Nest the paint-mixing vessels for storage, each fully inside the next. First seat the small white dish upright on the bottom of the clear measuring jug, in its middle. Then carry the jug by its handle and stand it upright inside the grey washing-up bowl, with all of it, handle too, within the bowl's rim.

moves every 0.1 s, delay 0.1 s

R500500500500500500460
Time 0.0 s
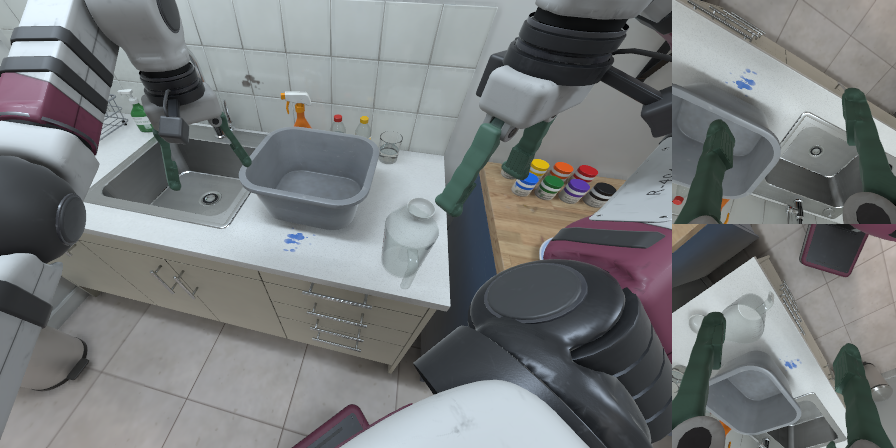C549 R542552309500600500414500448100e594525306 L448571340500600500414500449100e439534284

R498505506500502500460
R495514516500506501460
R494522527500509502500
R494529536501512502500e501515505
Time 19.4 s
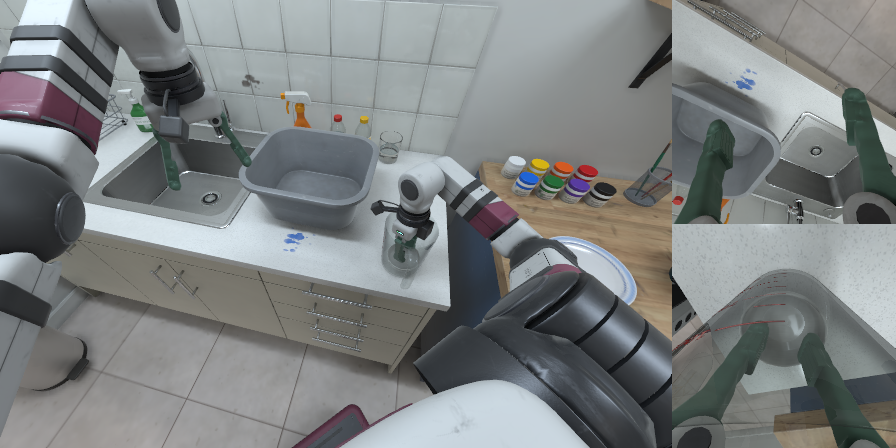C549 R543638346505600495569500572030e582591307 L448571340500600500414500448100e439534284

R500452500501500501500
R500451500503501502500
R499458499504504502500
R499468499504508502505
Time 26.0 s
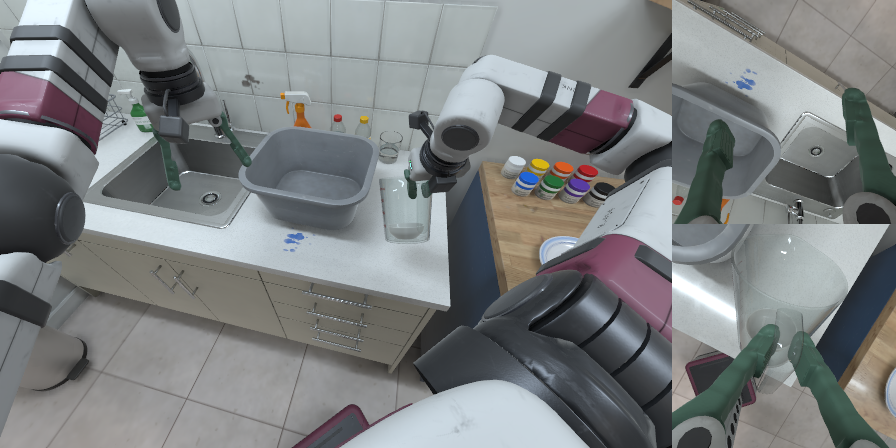C549 R542592352503591542600495505011e597545309 L448571340500600500414500448100e439534284

R506513510511504500500
R506513510511504500500
R506513509511503500500
R506511508510503500500
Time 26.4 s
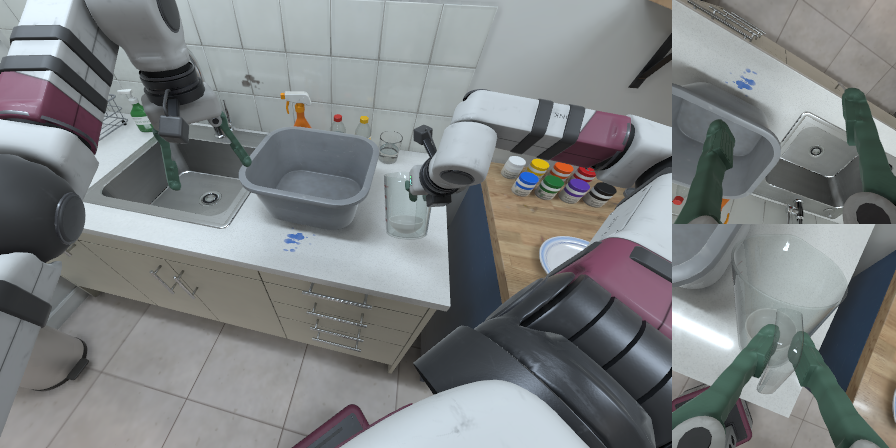C549 R545599356506582557600494499011e599548307 L448571340500600500414500448100e439534284

R505509507509503500500
R503507505507502500500
R502505503505501500500
R501502502
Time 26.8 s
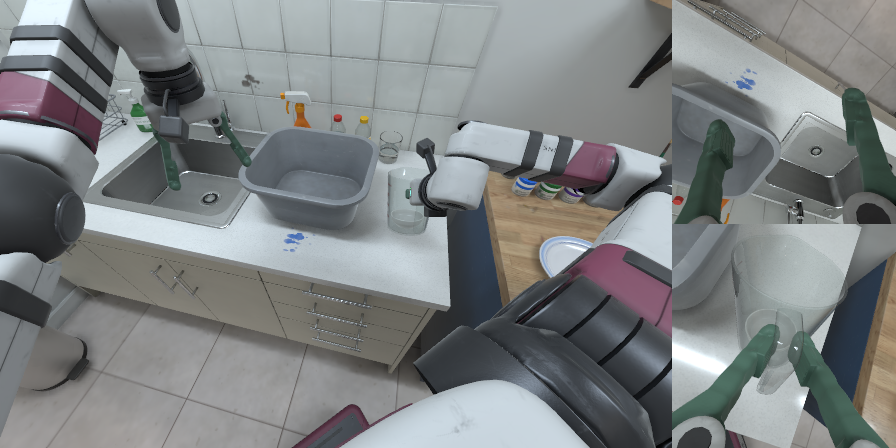C549 R547604360508573568600495494011e600555306 L448571340500600500414500448100e439534284

R500500500
hold
hold
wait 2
R500499499501500500500
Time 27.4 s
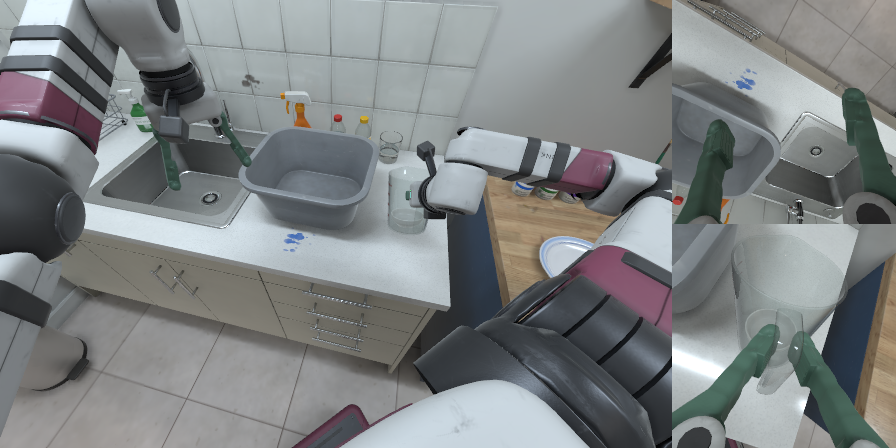C549 R548604360508572569600495494011e600556305 L448571340500600500414500448100e439534284

hold
hold
R499506499
R499513499
